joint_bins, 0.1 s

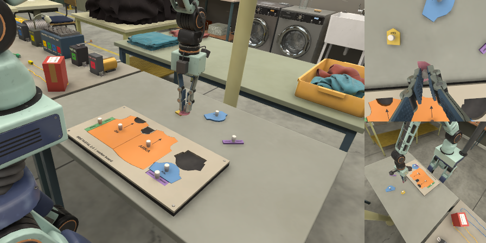R joints 12 46 6 99 -10 36 -10, 535 -70 77, -1 -3 -100, 19 -98 2, 12. Torso joints 388. Base. Camera -113 -548 498, 68 51 -52, 63 -77 7

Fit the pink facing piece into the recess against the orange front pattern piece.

122 127 123 130 131 128 142 0 128 128 128 128
